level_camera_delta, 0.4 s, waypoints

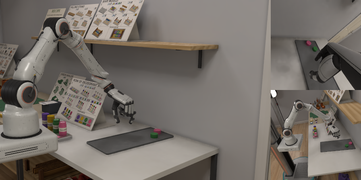R -59 529 1835, 1 100 -2, 98 -2 -19, 31, tips 21 30 176, 21 104 178, 9 61 105, -14 57 94, -30 55 85. Base. Camera 626, 0 19 98, 100 -1 0

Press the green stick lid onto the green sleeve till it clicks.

R655525481502501498499t500499500i500499500m500500500r500500500l500500500 B500500500
